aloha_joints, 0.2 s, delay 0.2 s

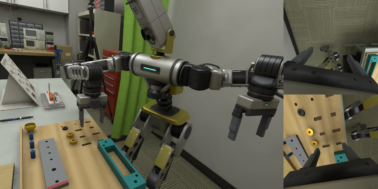R joints 75 27 -76 110 -100 101 5, 382 -63 102, 0 0 -100, -97 25 0, 72. L joints 81 128 -64 133 -73 99 -113, 170 450 206, 0 0 -100, 86 -51 0, 110. Torso joints 311. Base. Camera 743 481 441, -74 -60 -30, -65 75 11
[1.406, 2.229, -1.114, 2.315, -1.275, 1.735, -1.969, 1.00, 1.316, 0.466, -1.333, 1.917, -1.746, 1.762, 0.093, 0.66, 0.311, 0.000, 0.000, 0.000]

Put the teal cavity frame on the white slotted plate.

[1.406, 2.230, -1.115, 2.314, -1.275, 1.735, -1.970, 1.00, 1.346, 0.130, -1.379, 1.628, -1.790, 1.738, 0.143, 0.66, 0.311, 0.000, 0.000, 0.000]
